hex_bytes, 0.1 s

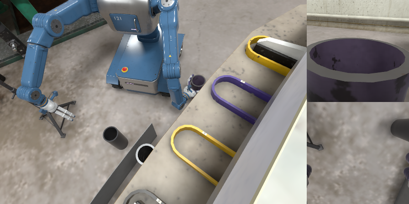R -634 832 385, 0 100 0, 94 0 -33, 126, tips 0 -75 146, 12 74 147, -12 74 147. L 192 1093 701, 70 1 71, 71 0 -70, 121, tips 0 70 145, 12 -68 147, -12 -68 147. Camera 1259, -12 88 45, 99 13 0

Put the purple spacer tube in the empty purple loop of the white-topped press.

8008008008008008000008008008008008008008008008008008008008008008001FA8007D2800800822801800822801
